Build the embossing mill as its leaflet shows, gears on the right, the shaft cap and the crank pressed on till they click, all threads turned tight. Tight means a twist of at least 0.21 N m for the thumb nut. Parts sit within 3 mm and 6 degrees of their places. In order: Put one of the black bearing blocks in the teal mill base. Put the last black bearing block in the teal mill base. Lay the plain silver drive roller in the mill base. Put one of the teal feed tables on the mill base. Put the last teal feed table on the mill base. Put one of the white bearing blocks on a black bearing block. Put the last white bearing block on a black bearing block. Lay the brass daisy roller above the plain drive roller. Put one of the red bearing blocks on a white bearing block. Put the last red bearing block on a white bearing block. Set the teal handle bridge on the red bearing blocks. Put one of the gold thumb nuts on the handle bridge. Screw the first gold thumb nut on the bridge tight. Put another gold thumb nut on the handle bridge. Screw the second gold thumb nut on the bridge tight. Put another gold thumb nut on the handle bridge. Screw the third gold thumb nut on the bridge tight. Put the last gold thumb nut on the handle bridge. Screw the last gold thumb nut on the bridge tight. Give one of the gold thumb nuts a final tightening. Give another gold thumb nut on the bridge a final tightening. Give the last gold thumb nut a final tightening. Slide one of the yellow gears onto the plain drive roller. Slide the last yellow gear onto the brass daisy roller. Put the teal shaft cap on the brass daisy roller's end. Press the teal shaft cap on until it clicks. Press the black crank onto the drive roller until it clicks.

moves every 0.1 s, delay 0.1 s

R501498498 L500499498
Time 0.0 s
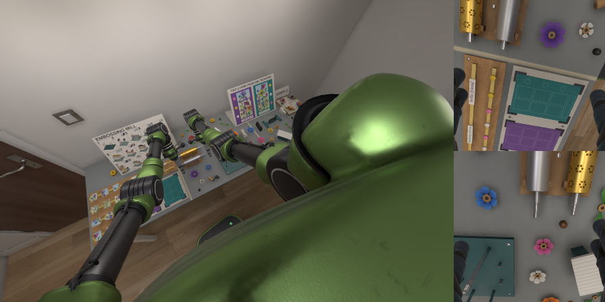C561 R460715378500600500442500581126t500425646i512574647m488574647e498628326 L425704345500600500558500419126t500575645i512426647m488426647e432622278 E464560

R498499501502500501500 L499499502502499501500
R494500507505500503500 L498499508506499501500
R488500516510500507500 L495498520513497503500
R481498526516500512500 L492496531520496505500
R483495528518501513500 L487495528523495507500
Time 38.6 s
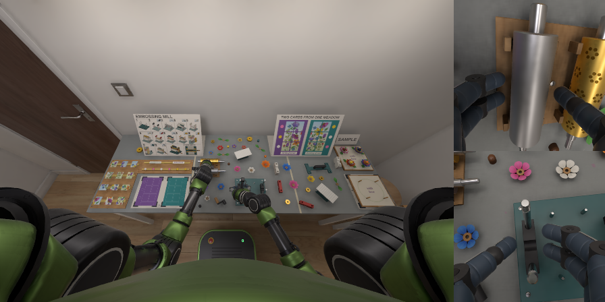C558 R517705321504581558600498497027t500478645i512522646m488521646e568650210 L468727355500597526500474597051t500535645i512467646m488467646e443657243 E500557

R500474500
R500485499
hold
hold
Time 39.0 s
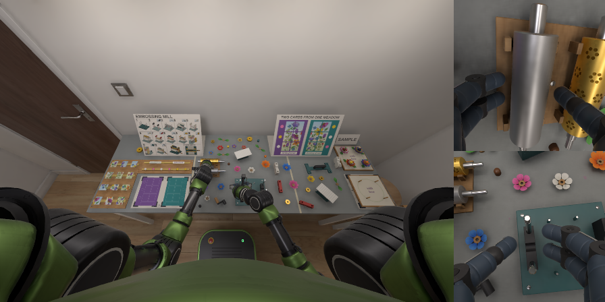C558 R517700321504581558600498497027t500478645i512522646m488521646e568649210 L468727355500597526500474597051t500535645i512467646m488467646e443657243 E500557

hold
Lt500496500i500504500m500504500
Lt500488500i500511500m500511500
Lt500488500i500511500m500511500
Lt500492500i500507500m500507500
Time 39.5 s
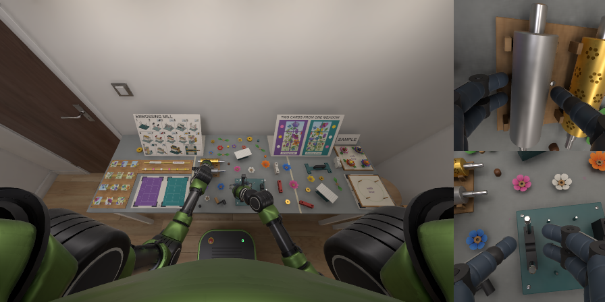C558 R517700321504581558600497497027t500478645i512522646m488521646e568649210 L468727355500597526500474597036t500527646i512474646m488474646e443657243 E500557

Lt500494498i500504499m500504499
Lt500484493i500511496m500511496
Lt500475488i500519493m500519493
hold
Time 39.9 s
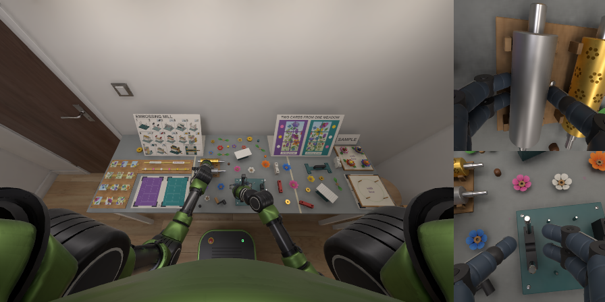C558 R517700321504581558600497497027t500478645i512522646m488521646e568649210 L468727355500597526500474597033t500525644i512475646m488474646e443657243 E500557

Lt500476490i500521493m500521493
Lt500477491
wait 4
L500498499
hold
hold
R508492500496502502500 L500489498
R518482501490505504500t500495500i500504500m500505500 L500478496
R536465504480511507500t500487500i500513500m500513500 L502457486
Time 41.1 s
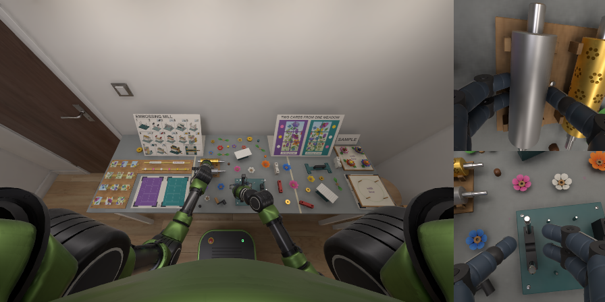C558 R518699321504582556600498496027t500478645i512522646m488521646e566649209 L468726354500597526500474597033t500524644i512475646m488474646e442657242 E500557

R551453506470517510500t500479500i500521500m500521500 L505437474
R563452507464521510500t500474500i500526500m500526500 L509420455
R568460506462522508500t500472500i500528500m500528500 L511414441
R558474504468519505500t500472500i500526500m500526500 L513422433
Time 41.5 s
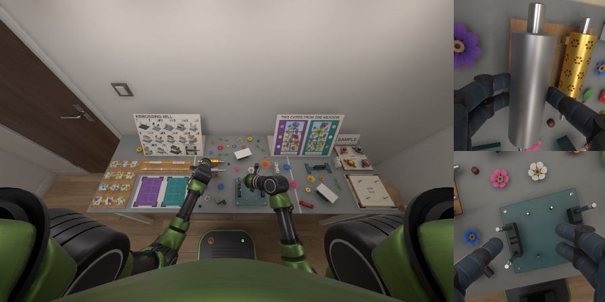C558 R534686323501596527597505477072t500455646i512544647m488544647e553654223 L470706345500596526500474596033t500524644i512475646m488474646e438656231 E500557

R543486502476514502500t500479500i500520500m500520500 L512436434
R525494500485509501500t500485500i500516500m500515500 L510457446
Rt500492499m500510499 L506476461499500499500
Rm500505500 L503490478
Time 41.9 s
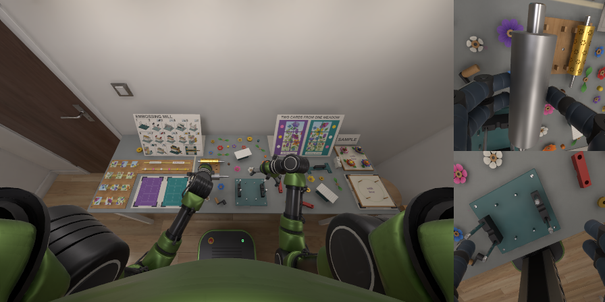C558 R548682323499600501592501461126t500427646i512571647m488571647e552656236 L474686324500596526500474596033t500524644i512475646m488474646e428653221 E500557

Ri500501500m500502500 Lt500478492m500522492
hold
hold
hold
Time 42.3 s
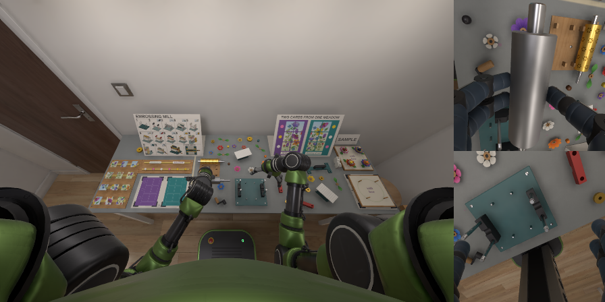C558 R548682323500600500592500461126t500426645i512572647m488573647e552656236 L474686322501597526500474597033t500524644i512475646m488475646e427652220 E500557

hold
hold
L500498498
hold
L501499498
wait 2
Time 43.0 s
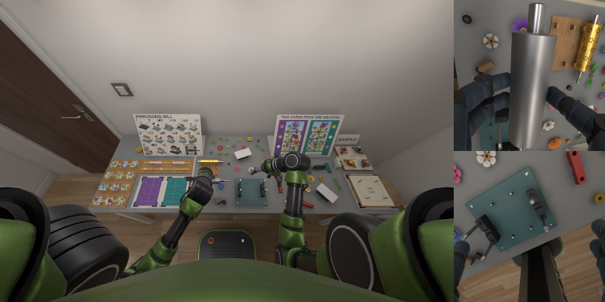C558 R548682323500600500592500461126t500426645i512572647m488573647e552656236 L475686322501597525500475597033t500524644i512475646m488475646e427652220 E500557

hold
B500499500
B500493500
L500498499 B500482500
B500470500
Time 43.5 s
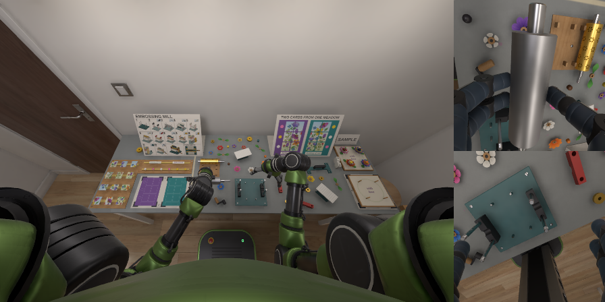C558 R549681323500600500592500461126t500426645i512572647m488573647e554656236 L476686322501597525500475597033t500524644i512475646m488475646e430652220 E500557

Li500522492 B500458500
B500448500
B500441500
B501438500
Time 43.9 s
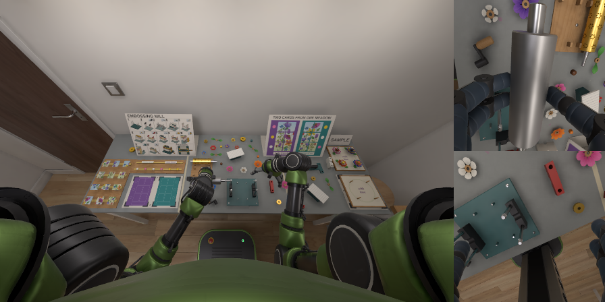C558 R549682323500600500592500461126t500426645i512572647m488573647e556656236 L476686322501597525500475597033t500524644i512475646m488475646e432652220 E500557

B501437500
B500439500
B500444500
B500452501
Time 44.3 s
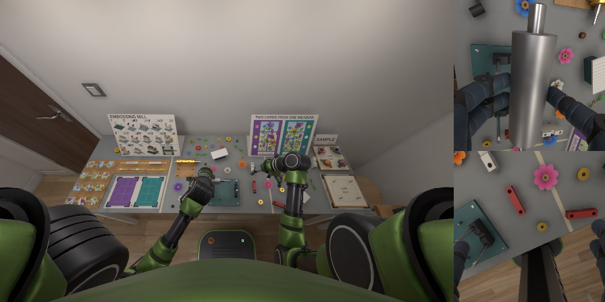C558 R547682323500600500592500461126t500426645i512572647m488573647e551656236 L474686322501597525500475597033t500524644i512475646m488475646e426652220 E500557

B500461501
B500473500
B500486499
R496499499
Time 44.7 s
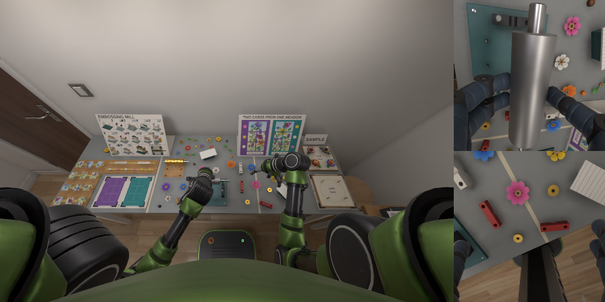C558 R547682323499600500592501461126t500426645i512572647m488573647e550656237 L473686322500597526500474597033t500524644i512475646m488475646e425652220 E500557

Lt500478493
hold
hold
hold
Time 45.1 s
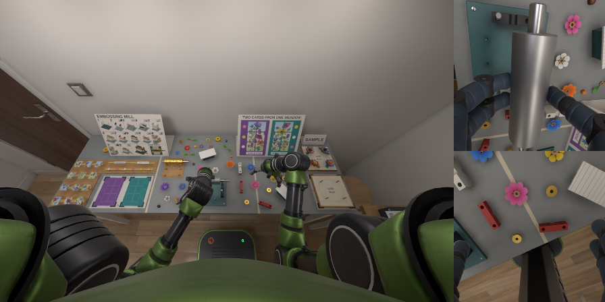C558 R548682323500600500592500461126t500426645i512572647m488573647e553656236 L475686322501597525500475597033t500525645i512475646m488475646e429652220 E500557

hold
hold
hold
hold
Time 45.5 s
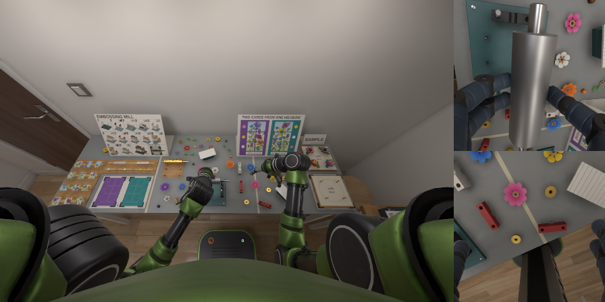C558 R548682323500600500592500461126t500426645i512572647m488573647e552656236 L474686322501597525500475597033t500525645i512475646m488475646e427652220 E500557

R506499497500503500500 L496506498
R517501496500507500500 L494514498
R535507493500514500500 L494521498
R552516490500520500500 L496522498
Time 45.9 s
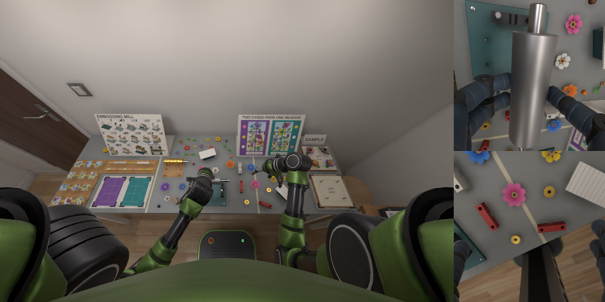C558 R553682322500600500589500455126t500426645i512572647m488573647e552656235 L473690322501597525500475597033t500525645i512475646m488475646e427652218 E500557

R566534487500526499500 L498515498501500500500
R572551486500528499500
R568560486501527499500
R558558488501523499500
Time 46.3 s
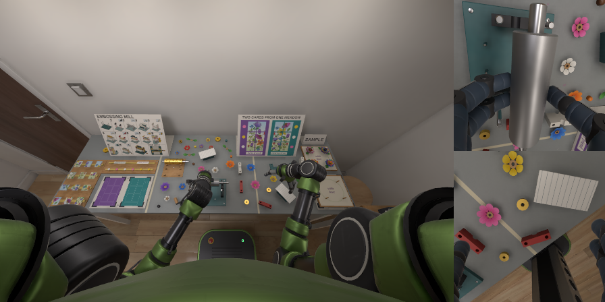C558 R574696319499600500572501431126t500426645i512572647m488573647e547656232 L473694322501597526500474597033t500525645i512475646m488475646e426652217 E500557

R540543491500516498500
R524527494500509498500
hold
hold
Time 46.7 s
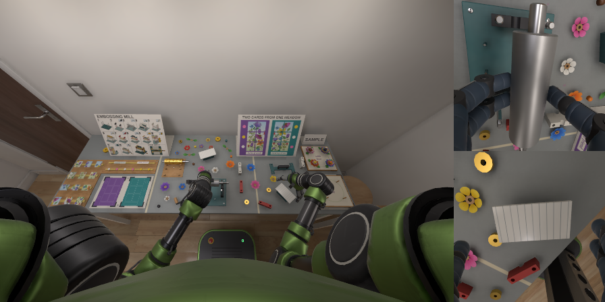C558 R585708317499600500562500421126t500426645i512572647m488573647e546656233 L473694322501597526500474597033t500525645i512475646m488475646e426651217 E500557

hold
hold
L501503498
L501509498
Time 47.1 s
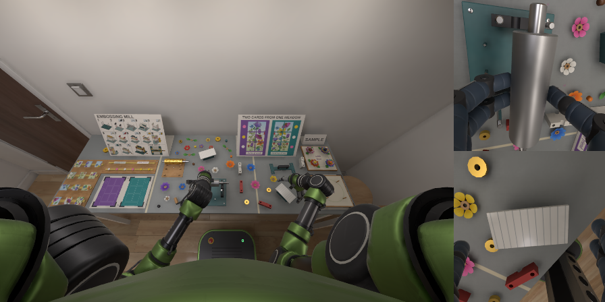C558 R585708317500600500561500421126t500426645i512572647m488573647e546656233 L473694322501597526500474597033t500525645i512475646m488475646e426652217 E500557

L501517498
L501522498
L500526498
L500528498
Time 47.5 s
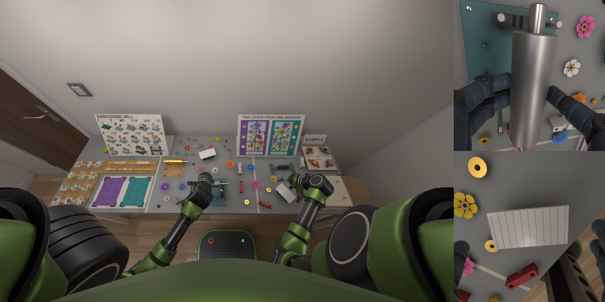C558 R585708317500600500561500421126t500426645i512572647m488573647e546656232 L473700322501597526500474597033t500525645i512475646m488475646e426651217 E500557

L500528498
L500527499
L500523499
L500517499
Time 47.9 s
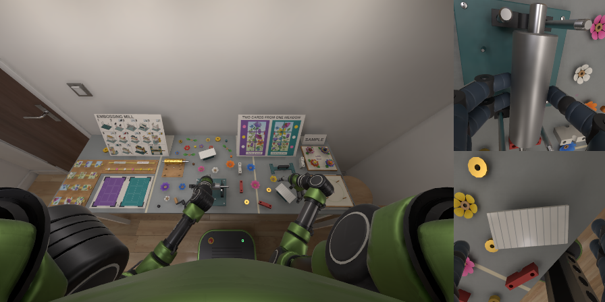C558 R585708317500600500561500421126t500426645i512572647m488573647e546656232 L473710322501597526500474597033t500525645i512475646m488475646e426652218 E500557

L500510499500500500500
hold
hold
hold
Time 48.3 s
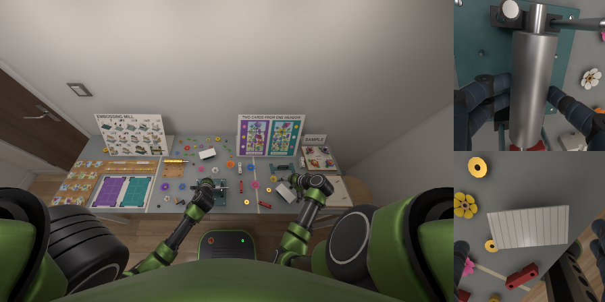C558 R585708317500600500561500421126t500426645i512572647m488573647e546656232 L473714322501597526500474597033t500525645i512475646m488475646e427652218 E500557

L500501498
L500504499
L500507499
L500507499
L500508499
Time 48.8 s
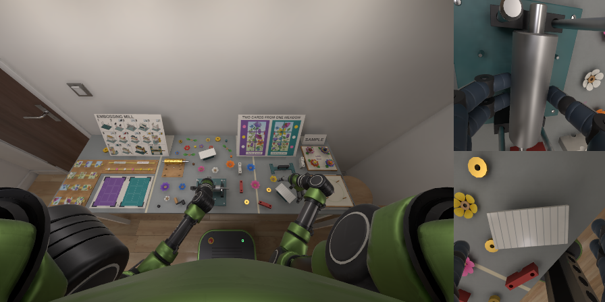C558 R585708317500600500561500421126t500426645i512572647m488573647e546656232 L473716322501597526500474597033t500525645i512475646m488475646e427652219 E500557

L500508499
L500509499
L499508498
L500506498
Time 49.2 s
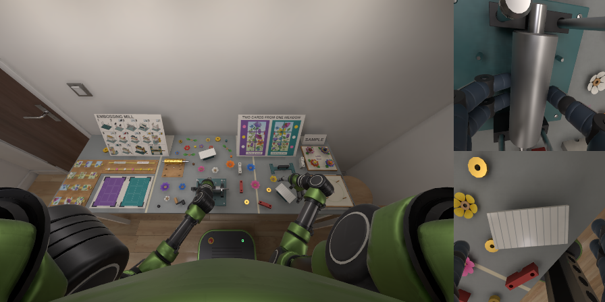C558 R585708317500600500561500421126t500426645i512572647m488573647e546656232 L473719322501597526500474597033t500525645i512475646m488475646e427652219 E500557

L500504498
hold
hold
hold
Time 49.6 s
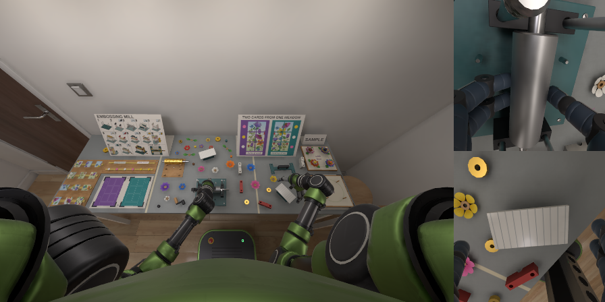C558 R585708317500600500561500421126t500426645i512572647m488573647e546656233 L473721322501597526500474597033t500525645i512475646m488475646e427652219 E500557

R501502500 L500500499t500488497i500511497m500511497
R502506501 Lt500499500i500500501m500500501
R502513501 Lt500501500i500498500m500498500
R502519501 Lt500502500i500497500m500497500
R501523500 Lt500503499i500497499m500497499
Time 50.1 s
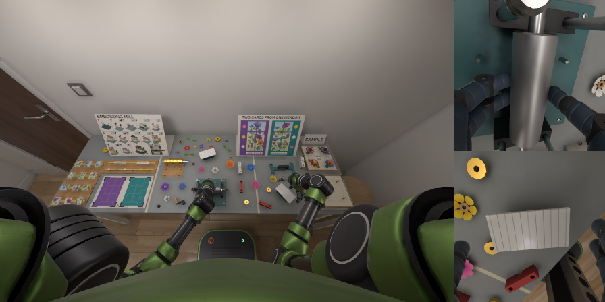C557 R586711317500600500561500421126t500426645i512572647m488573647e546656233 L473721322501597526500474597037t500527645i512473646m488473646e427652219 E500557

R500523500 Lt500505500i500495500m500495500
R499519499 Lt500506500
R499513499 L499499499t500504501
R500507499 L499494499
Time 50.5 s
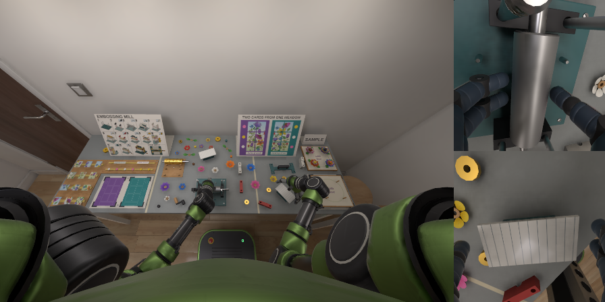C558 R586718317500600500561500421126t500426645i512572647m488573647e546656233 L473721322501597526500474597046t500532645i512469646m488469646e427652219 E500557

R500503499 L499486499
L500474500
L500463500
L500455500
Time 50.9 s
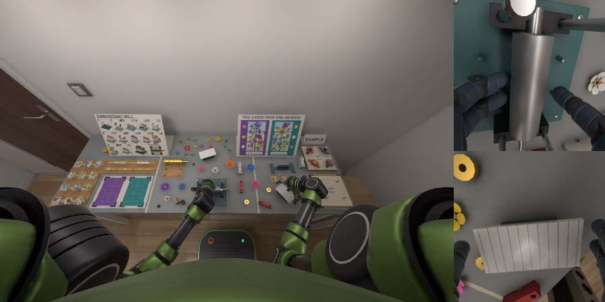C558 R586719317500600500561500421126t500426645i512572647m488573647e546656234 L473716322501597526500474597048t500533646i512469646m488469646e427652218 E500557

L500453499
L500456499
L500462499
L500474499
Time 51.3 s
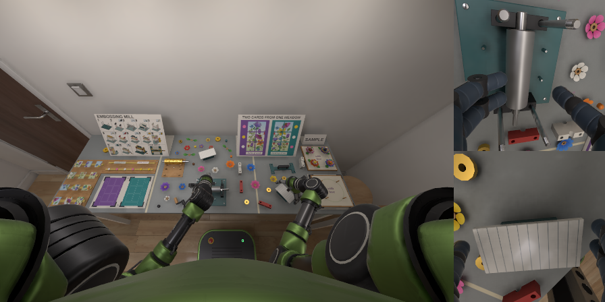C557 R586719317500600500561500421126t500426645i512572647m488573647e546656234 L473700322501597526500474597048t500533646i512469646m488469646e426651217 E500557

L500485499
hold
hold
hold
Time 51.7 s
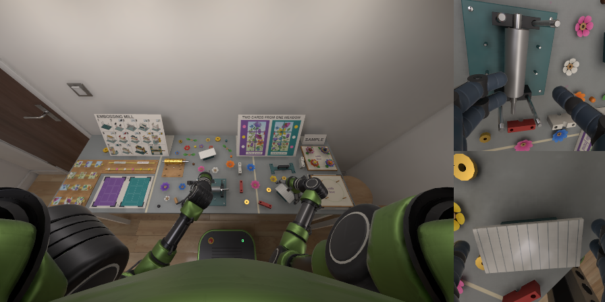C558 R586719317500600500561500421126t500426645i512572647m488573647e546656234 L473696322501597526500474597048t500533646i512469646m488469646e426651218 E500557

Rt500505500i500497499m500496500
Rt500513500i500489499m500488500
Ri500489500
Rt500512500i500489500m500489500
Rt500501500i500499500m500501500
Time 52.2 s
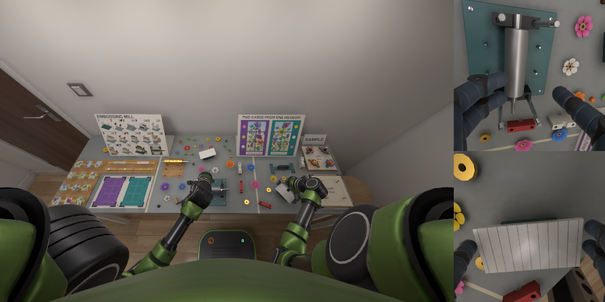C558 R586719317500600500561500421108t500437645i512562646m488563647e546656234 L473696322501597526500474597048t500533646i512469646m488469646e426651218 E500557

Rt500506502i500496501m500497501
Rt500511503i500492502m500493502
Rt500514502i500489502m500490502
Rt500514501i500488501m500489501
hold
hold
Ri500488502
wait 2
R499491499 L494490500498496499500
R496480500 L488478500496490498500t500504500i500495501m500495501
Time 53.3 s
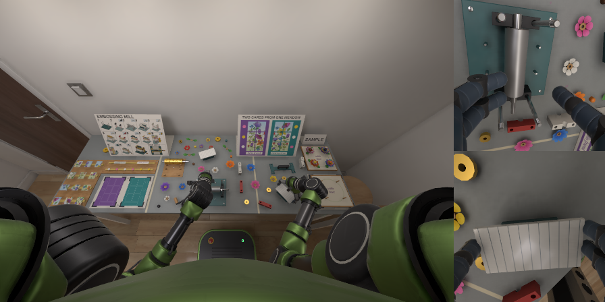C558 R586719317500600500561500421105t500439646i512562647m488562647e546656233 L473696322501597525500475597048t500533646i512469646m488469646e426652218 E500557

R485459502500497501500 L475456502493479496500t500512500i500487501m500487501
R471441504500494501500 L464440502489469494500t500520500i500479500m500479500
R451427508500489500500 L453434503486461494500t500525500i500474500m500474500
R435424511500485500500 L449441503485457495500t500527500i500475500m500475500
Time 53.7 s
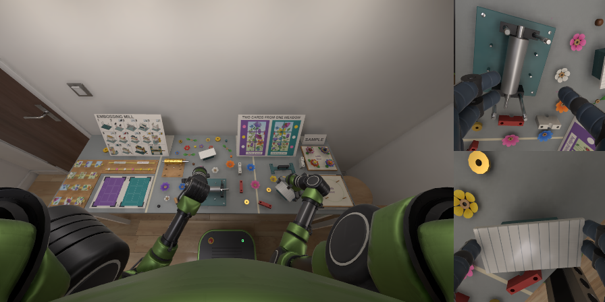C557 R580706318500600500564500424105t500440646i512562647m488562647e546656231 L465682323500598518476483595076t500547646i512454647m488454647e433654223 E500557

R422435513500482500500 L454459503486460497500t500521500i500481500m500481500
R416452513500481501500 L462476502488467499500t500514499i500486499m500486499
R413472513499480501500 L476489501492478500500
R413486513499480501500 L486496500495488500500
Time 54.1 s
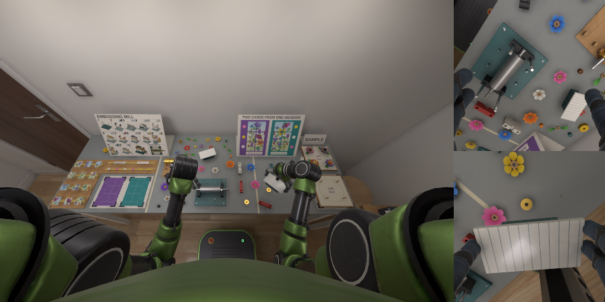C558 R556686323501600500578499438105t500440646i512562647m488562647e551656232 L450669323500600503438498578126t500572646i512430647m488430647e441656236 E500557

R413495513500480501500
R413498514500480502500
R412500514500480502500 L499499498
R412500514500480502500
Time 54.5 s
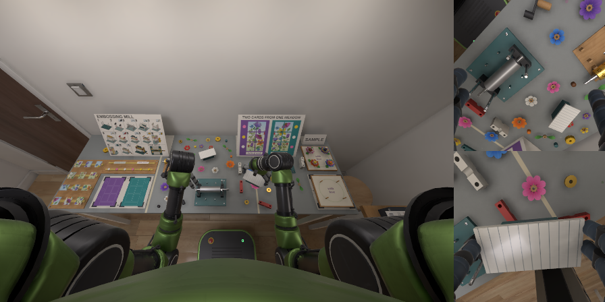C558 R528684327501600500590499457105t500440646i512562647m488562647e553657241 L448669323500600500432500574126t500573646i512428647m488428647e441656238 E500557

R412500514500480501500
R412500514500480501500
R413501514500480501500
R416506513500480502500
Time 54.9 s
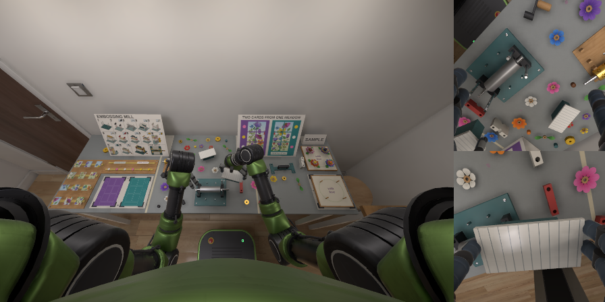C558 R496684333501600499598498481105t500440646i512562647m488562647e547655256 L448669323500600500432500574126t500573646i512428647m488427647e441656238 E500557

R428523511500483502500
R443540509500487501500
R464542505500492501500
R481533502
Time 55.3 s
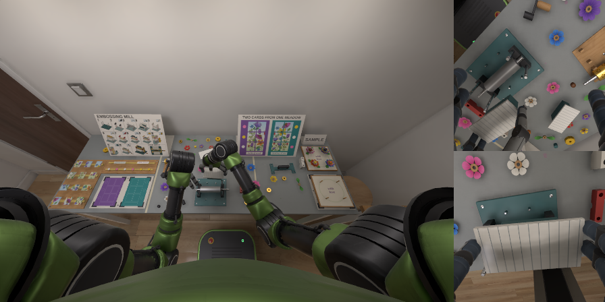C558 R477692336501600499600499496105t500440646i512562647m488562647e539653265 L448669323500600500433500574126t500573646i512428647m488427647e442656237 E500557

R493519501501498501500
hold
hold
hold
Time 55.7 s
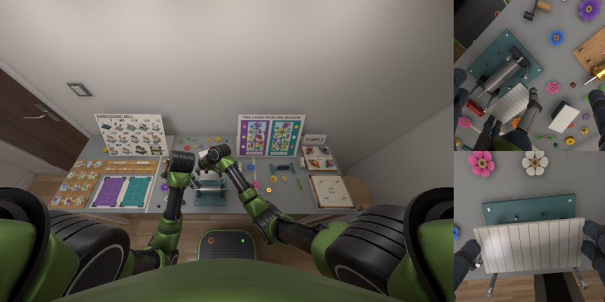C558 R473698337501600499600499499105t500440646i512562647m488562647e538652265 L448669323500600500433500574126t500573646i512428647m488427647e441656237 E500557

hold
R501504498500500501500
R501510497
R501518496
